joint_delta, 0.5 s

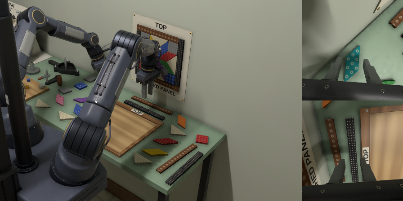R joints -25 60 -14 62 -8 66 110, 594 -42 97, 0 0 -100, -100 -1 0, 32. L joints 19 53 16 70 -17 43 -51, 647 236 47, 27 -30 -91, -74 -67 0, 46. Torso joints 494. Camera -583 -903 991, 69 49 -54, 61 -79 5

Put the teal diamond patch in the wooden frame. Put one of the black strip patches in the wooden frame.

R512574499509505417510500 L510527499504498467491500
